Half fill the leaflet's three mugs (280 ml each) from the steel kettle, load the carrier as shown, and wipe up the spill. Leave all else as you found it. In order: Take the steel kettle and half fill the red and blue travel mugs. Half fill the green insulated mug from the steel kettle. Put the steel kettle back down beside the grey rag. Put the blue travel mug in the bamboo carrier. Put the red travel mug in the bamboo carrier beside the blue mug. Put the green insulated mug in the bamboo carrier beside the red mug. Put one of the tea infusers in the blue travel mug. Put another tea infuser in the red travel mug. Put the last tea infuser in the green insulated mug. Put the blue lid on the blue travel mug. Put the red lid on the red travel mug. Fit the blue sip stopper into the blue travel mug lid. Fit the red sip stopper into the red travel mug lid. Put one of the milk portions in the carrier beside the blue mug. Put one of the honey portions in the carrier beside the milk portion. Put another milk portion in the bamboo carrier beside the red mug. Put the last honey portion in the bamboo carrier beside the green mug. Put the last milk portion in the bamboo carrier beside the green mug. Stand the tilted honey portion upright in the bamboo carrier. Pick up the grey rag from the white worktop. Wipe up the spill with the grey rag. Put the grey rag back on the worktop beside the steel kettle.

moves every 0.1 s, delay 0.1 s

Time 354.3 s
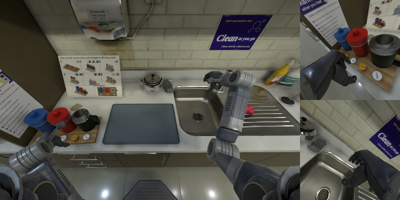C549 R581616385499597526499474597062t515508624i521584625m504586625r487586622l472589609e568618286 L391638301508597523586506449029t515484624i515423625m506457574r490460566l478461559e455632228 E500549

R455511530503500500500t500505500i500497500m500499500 L499509481497518504500
R456510530503500500500t499500500i500503500 L499509481497518503500
R456510530503500500500m500502500 L499509481497519503500
R456511530503500500500 L499510481497519503500
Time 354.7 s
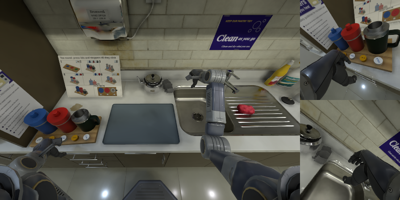C549 R564620397499596529499471596055t515513625i521582625m504584625r487585622l472587609e563617289 L391642294508598518571507429029t515484624i515423625m506457574r490460566l478461559e458631226 E500549

R456511530503501500500t500498500 L499510481497518504500
R456511530 L500510481496518504500
R457513530503500500500 L500509481496518503500
R460515528 L499509482497518503500
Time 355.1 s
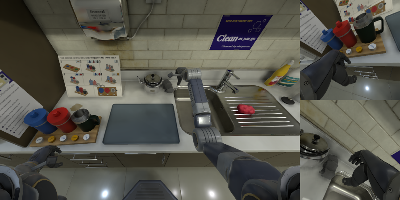C549 R545626411500595532499468595059t515509625i521584625m504584625r487585622l472587609e555612296 L391646286507599510548506412029t515484624i515423625m506457574r490460566l478461559e459631227 E500549

R469518521502500500500 L499509481497518503500
R481517513 L500509481497518504500
R492511505 L501509481496519504500
L501508482496518503500
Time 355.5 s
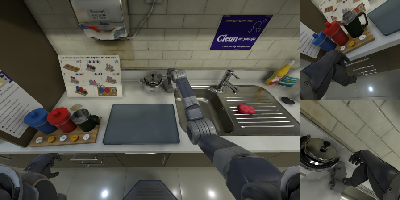C549 R533634419500594533499467594060t515509625i521584625m504584625r487585622l472587609e549605301 L390651276503600504519503402029t515484624i515423625m506457574r490460566l478461559e457632232 E500549

R502499498501500500500 L501507484497515503500
L500506488498512502500
L500503493
hold
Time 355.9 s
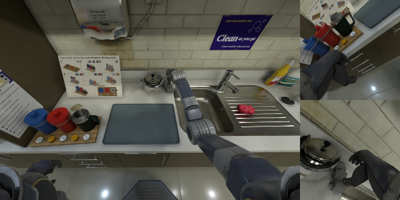C549 R533634419500594534499466594060t515509625i521584625m504584625r487585622l472587609e549606301 L390654272500600500501500400029t515484624i515423625m506457574r490460566l478461559e455633236 E500549

hold
hold
hold
hold
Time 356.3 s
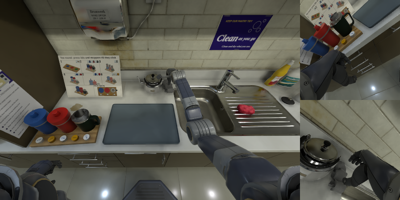C549 R533634419500594534499466594060t515509625i521584625m504584625r487585622l472587609e549606301 L390654272501600500501500400029t515484624i515423625m506457574r490460566l478461559e455633236 E500549

R501500500 L501499499
hold
R501499499
L501500499
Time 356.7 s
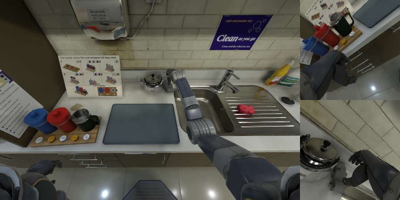C549 R533634420500594534499466594060t515509625i521584625m504584625r487585622l472587609e549606301 L390654272501600500501500400029t515484624i515423625m506457574r490460566l478461559e455633236 E500549

hold
hold
R501504499e501503501 L501504499e500505502
R501513499e501512501 L500513499e500513502
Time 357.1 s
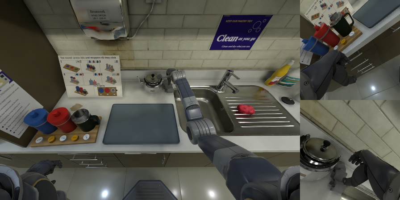C549 R533634420500594534499466594060t515509625i521584625m504584625r487585622l472587609e549606301 L391654272501600500501500400029t515484624i515423625m506457574r490460566l478461559e455633236 E500549

R501520499e500518501 L500520499e500519500
R500523499e500520500 L500523499e501520497
R500524499e500520500 L500524498e502520496
R501521498e500520501 L501521499e501520499
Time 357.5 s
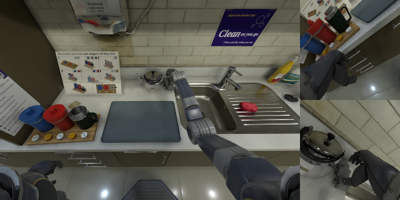C549 R533636420500594534499466594060t515509625i521584625m504584625r487585622l472587609e549606301 L390655271501600500502500400029t515484624i515423625m506457574r490460566l478461559e456633235 E500549

R501514498e500519501 L501515499500501500500e498521504
R500505499e500511502 Le497514505
hold
hold
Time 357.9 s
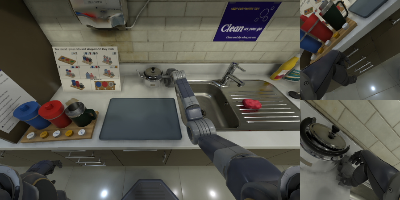C549 R533634420500594534499466594060t515509625i521584625m504584625r487585622l472587609e549605301 L391653271500600500501500400029t515484624i515423625m506457574r490460566l478461559e455633236 E500549

R501500498
hold
hold
R501496505
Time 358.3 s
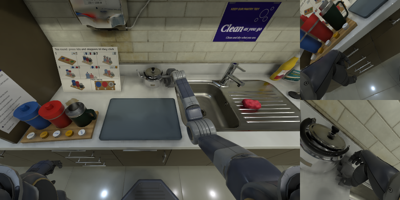C549 R533634419500594534499466594060t515509625i521584625m504584625r487585622l472587609e549606301 L391654271501600500501500400029t515484624i515423625m506457574r490460566l478461559e455633236 E500549

R501494511
R501497513500501500500
R501503511
R501511506
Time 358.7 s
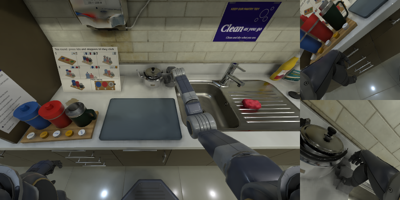C549 R533634425500594534500466594060t515509625i521584625m504584625r487585622l472587609e548599306 L391654271501600500501500400029t515484624i515423625m506457574r490460566l478461559e455633236 E500549

R500517501
R500516499
R500512499
R501506499
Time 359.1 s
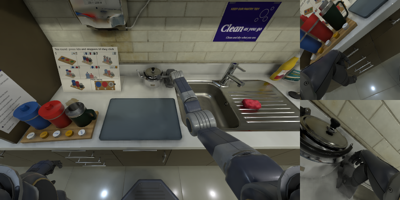C549 R533640426500594534500466594059t515510625i521584625m504584625r487585622l472587609e547598307 L391654271501600500501500400029t515484624i515423625m506457574r490460566l478461559e455633236 E500549

hold
R501504498
hold
Rt501503500i500495500m500496500r500496500l500494500
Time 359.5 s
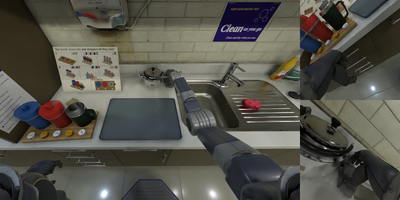C549 R533640426500594534500466594059t514510624i521584625m504584625r487585622l472587609e547598307 L391654272501600500501500400029t515484624i515423625m506457574r490460566l478461559e455633237 E500549

Rt501504500m500495500r500495500
R502505499t501504500i500495500r500495500l500494500
Rt500504500i500495500m500495500r500495500l500494500
Rt500504500i500495500m500495500r500495500l500494500
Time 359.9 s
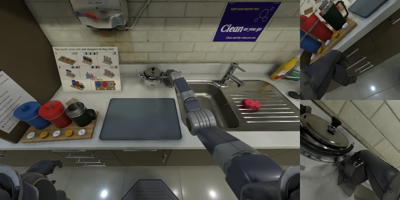C549 R533640426500594534500466594049t515515624i521579625m505580625r487580622l472580609e547598307 L391654272501600500501500400029t515484624i515423625m506457574r490460566l478461559e455633237 E500549

R501503498i500495500r500495500l500494500
Rt500503500i500495500m499496500r500495500l500494500
Rt500503500i500496500m499496500r500495500l500494500
Rt500503500i500496500m500496500r500495500l500494500
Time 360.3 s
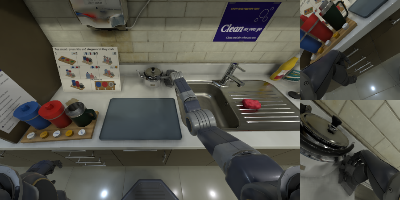C549 R533641426500594534500466594039t515520624i521572625m504574625r487574622l472573609e547598307 L391654272501600500501500400029t515484624i515423625m506457574r490460566l478461559e455633237 E500549

Rt500503500i500496500m500496500r500495500l500495500
Rt500503500i500496500m500496500r500495500l500495500
Rt500503500i500496500m500496500r500494500l500495500
Rt500503500i500496500m500496500r500494500l500495500
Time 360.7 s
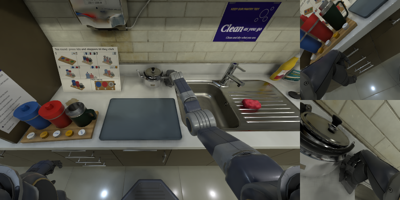C549 R533641426500594534500466594029t515524624i521568625m504569625r487568622l472566609e547598307 L391654271501600500501500400029t515484624i515423625m506457574r490460566l478461559e455633237 E500549

Rt500503500i500496500m500496500r500494500l500495500
Rt500503500i500496500m500496500r500494500l501495500
Rt500503500i500496500m500496500r500494500l501495500
Rt500503500i500496500m500496500r500494500l500495500
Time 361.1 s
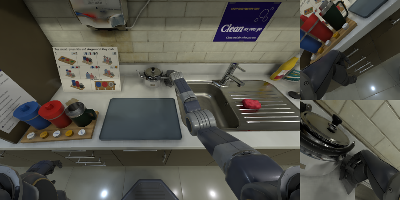C549 R533641426500594534500466594021t515528624i521563625m504564625r487561622l472560609e547598307 L391654271501600500501500400029t515484624i515423625m506457574r490460566l478461559e455633236 E500549

Rt500503500i500495500m500496500r500494500l500496500
Rt500503500i500495500m500496500r500494500l500496500
Rt500504500i500495500m500496500r500494499l500495500
Ri500495500m500495500r500494499l500495500
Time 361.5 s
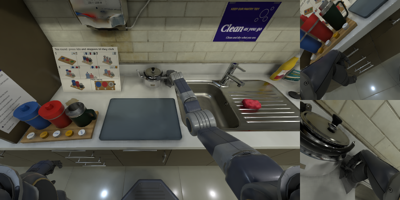C549 R533641426500594534500466594012t515531624i521557625m504559625r487553622l472554609e547598307 L391654271501600500501500400029t515484624i515423625m506457574r490460566l478461559e455633236 E500549

Rt500504500i500495500m500495500r500494500l500495500
Rt500504500i500495500m500495500
Rt500504500i500494499m500495500
Rt500505500i500494499m500495500
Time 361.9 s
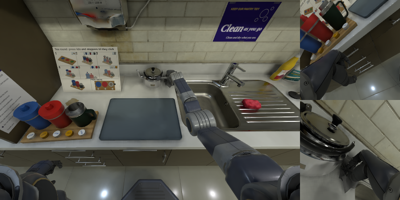C549 R533641426500594534500466594003t515535624i521552626m504554625r487548622l472549609e547598307 L391654271501600500501500400029t515484624i515423625m506457574r490460566l478461559e455633236 E500549

Rt500506500m500495500
Rt500507500m500494500
Rt500504499i500497499m500498499
Rt502521492i499488495m501493496
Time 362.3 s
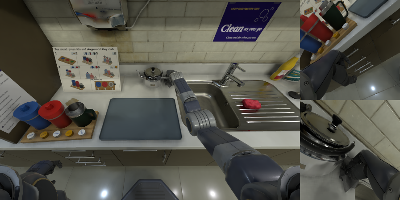C549 R533641426500594534500466594001t515535626i521551626m503550627r487547622l472549609e547598307 L391654271501600500501500400029t515484624i515423625m506457574r490460566l478461559e455633236 E500549

Rt504538481i497478489m501488493
Rt507548472i496472485m502485492
Ri495473485
R501501498
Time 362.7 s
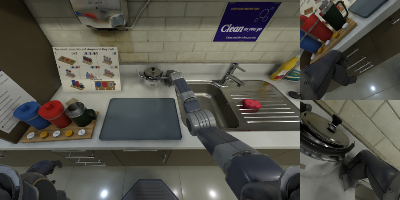C549 R533641426500594534500466594000t514538625i522550626m502549626r487547622l472549609e547598307 L391654271501600500501500400029t515484624i515423625m506457574r490460566l478461559e455633236 E500549

Rt507546472m503485492
R501501499
R500502499
Rm501484491
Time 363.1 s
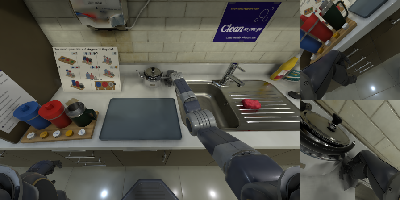C549 R533642426500594534500466594000t515539625i522550626m505550627r487547622l472549609e547598307 L391654271501600500501500400029t515484624i515423625m506457574r490460566l478461559e455633237 E500549

R500502498
R501503498
hold
R501503498
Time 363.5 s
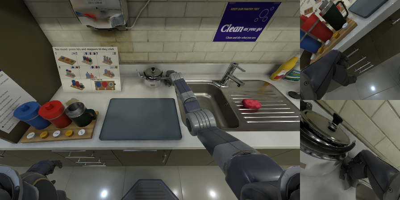C549 R533642426500594534500466594000t515539625i522550626m504550627r487547622l472549609e547598307 L391654272501600500501500400029t515484624i515423625m506457574r490460566l478461559e455633237 E500549

R501504498
hold
R501505498
hold
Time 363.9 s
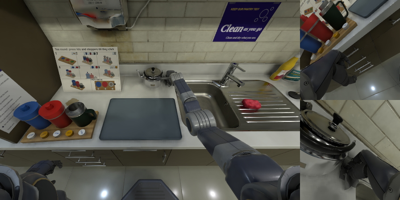C549 R533642426500594535500465594000t515539625i522551626m504550627r487547622l472549609e547598307 L391654272501600500501500400029t515484624i515423625m506457574r490460566l478461559e455633237 E500549

hold
hold
hold
hold
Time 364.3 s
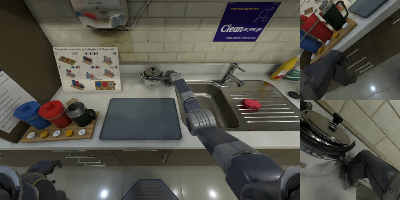C549 R533642426500594535500465594000t515539625i522551626m504550627r487547622l472549609e547598307 L391654272501600500501500400029t515484624i515423625m506457574r490460566l478461559e455633237 E500549

hold
hold
R501504498
R501500498e500495500 L501495500e501495499
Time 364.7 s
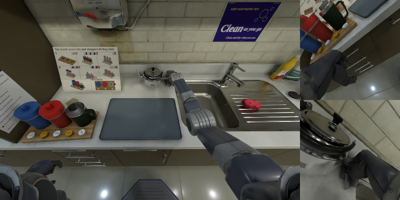C549 R533642426500594535500465594000t515539625i522551626m504550627r487547622l472549609e547598307 L391654272501600500501500400029t515484624i515423625m506457574r490460566l478461559e455633237 E500549

R501492498e500487500 L501486500e501487499
R501482498e500480500 L500479499e500481500
R500474499e500478500 L500475498e499479502
R500473498e500478501 L500475498e499480503
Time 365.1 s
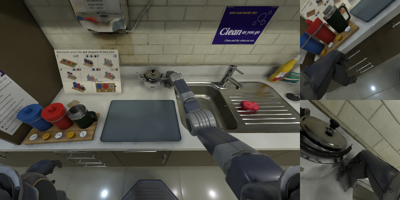C549 R533643426500594534500466594000t515539625i522551626m504550627r487547622l472549609e547598306 L391653271500600500501500400029t515484624i515423625m506457574r490460566l478461559e454633237 E500549

R500476498e500478501 L500478499e500479501
R501484499e499476502 L500484500e503478496
R501493499 Le503487496
hold
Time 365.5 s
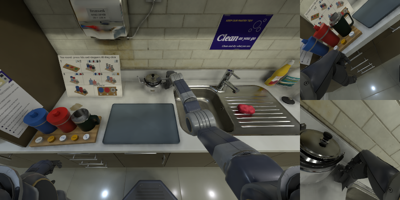C549 R533644426500594534500466594000t515539625i522551626m504550627r487547622l472549609e547598307 L391654272501600500501500400029t515484624i515423625m506457574r490460566l478461559e455633236 E500549

hold
hold
hold
hold
